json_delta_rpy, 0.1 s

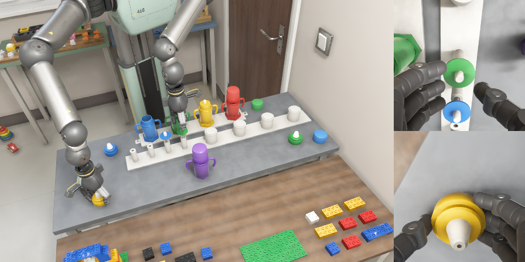R 515 -556 22, 0 -1 -100, -94 -34 0, 51, tips 0 -36 144, 23 23 145, 0 33 146, -23 25 146. L 511 -163 148, 1 0 -100, 92 -38 1, 31, tips 0 25 144, 23 -23 146, 0 -23 147, -23 -22 146. Base. Camera 1294 -616 933, -61 41 -68, 61 79 -7

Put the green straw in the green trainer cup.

{"right": {"grip": 0.29}, "left": {"position": {"x": 0.8, "y": -0.2, "z": -3.0}, "grip": 0.20, "thumb": {"thumb_x": 0.0, "thumb_y": 2.9, "thumb_z": 1.1}, "index": {"index_x": 0.0, "index_y": 1.0, "index_z": 1.0}, "middle": {"middle_x": 0.0, "middle_y": 0.1, "middle_z": 1.0}, "ring": {"ring_x": 0.0, "ring_y": 1.0, "ring_z": 1.0}}}
